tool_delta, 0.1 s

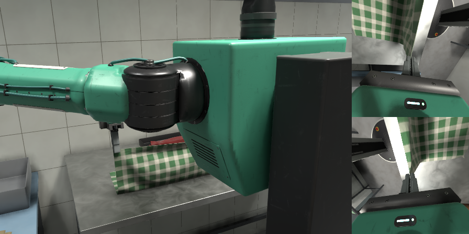R 126 374 1098, 9 98 -18, -40 20 89, 2. L -213 374 948, 8 98 -18, 40 -19 -90, 2. Base. Camera 567, -1 27 96, 100 3 0

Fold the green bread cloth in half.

R500511496501500500502 L500489496500500500502 B500500500
